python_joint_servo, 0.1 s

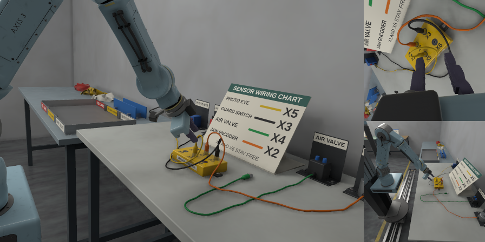R joints 33 26 29 123 33 -13 6, 597 -70 142, 69 -1 -72, -52 -70 -49, 31. Torso joints 523. Base. Camera 110 -685 351, 57 79 -23, 82 -57 7
arm.servo_j([0.576, 0.461, 0.514, 2.141, 0.581, -0.229, 0.108])
arm.gripper.move(0.031)
torso.move(0.523)
base.move(0.000, 0.000, 0.000)

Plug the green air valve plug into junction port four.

arm.servo_j([0.747, 0.539, 0.664, 2.086, 0.730, -0.236, 0.293])
